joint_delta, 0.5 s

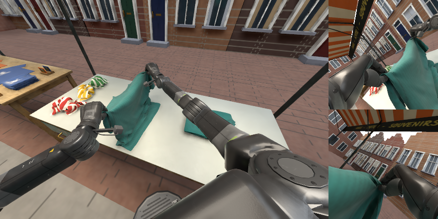R joints 64 16 -39 34 53 6 -12, 826 -246 1100, 85 7 -53, 53 5 85, 0, tips 15 38 125, 21 50 126, 4 47 126, -12 47 122, -28 49 110. L joints 59 39 -74 126 -7 -75 76, 509 70 1102, 66 -11 -74, -73 13 -67, 0, tips 14 -38 125, 22 -51 126, 3 -50 125, -12 -47 122, -28 -49 109. Torso joints 381. Base. Head -25 45. Camera 68 -34 1475, 64 -30 -71, -42 -91 0

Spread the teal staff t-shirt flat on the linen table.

R510493484481500508510501t504533484i498480491m500491494r500501500l500500500 L499507502496503511503500t505468484i497520491m501508495r500499500l500500500 B524524500
